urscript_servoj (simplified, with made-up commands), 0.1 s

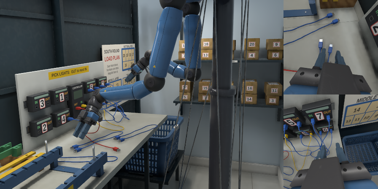R joints 18 -9 124 13 -72 -17, 505 -304 248, 70 0 -71, -1 -100 0, 34. L joints -7 9 72 -41 -73 85, 528 302 58, 24 60 -76, 93 -36 0, 34. Torso joints 826. Base. Camera -189 1410 495, 33 -93 -19, -94 -33 -3
right: servoj([0.3153, -0.1634, 2.1693, 0.2288, -1.2560, -0.2940])
right: rq_move(163)
left: servoj([-0.1212, 0.1511, 1.2546, -0.7130, -1.2825, 1.4908])
left: rq_move(163)
set_torso([0.826])
set_base([0.000, 0.000, 0.0000])

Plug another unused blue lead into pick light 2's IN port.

right: servoj([0.3140, -0.1624, 2.1682, 0.2277, -1.2559, -0.2929])
left: servoj([-0.0935, 0.1837, 1.1375, -0.7300, -1.2012, 1.5270])
set_base([0.000, 0.000, 0.0001])
